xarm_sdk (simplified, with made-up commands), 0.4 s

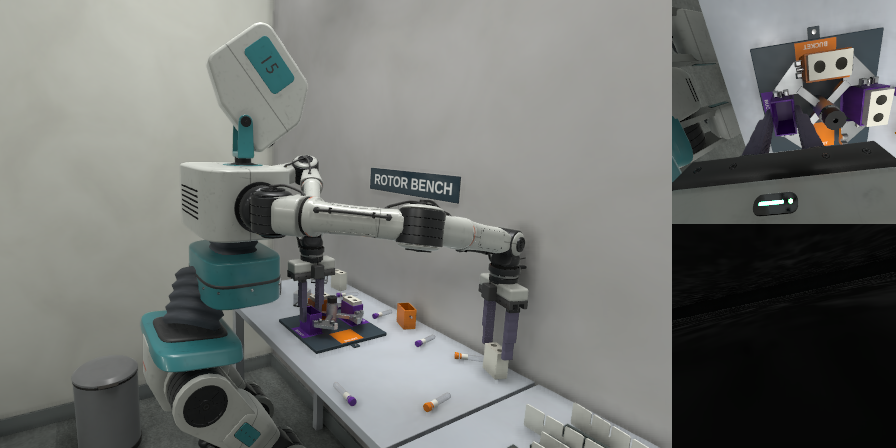R 538 -461 766, 1 -1 -100, -34 -94 0, 72. L 246 -56 751, 0 0 -100, 100 1 0, 37. Base. Camera -306 -1068 1232, 52 84 -18, 85 -52 3
right.set_servo_cartesian([538.2, -461.2, 766.2, 179.7, -0.5, -19.7])
right.set_gripper_position(480)
left.set_servo_cartesian([246.4, -55.9, 750.8, 179.9, 0.0, 90.7])
left.set_gripper_position(248)
base.move(0.0, 0.0, 0.0)

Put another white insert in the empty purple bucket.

right.set_servo_cartesian([538.1, -461.5, 766.1, 179.9, -0.5, -19.7])
right.set_gripper_position(327)
left.set_servo_cartesian([246.7, -55.0, 747.7, 179.7, 0.1, 90.7])
left.set_gripper_position(358)
base.move(-0.1, 0.0, 0.0)
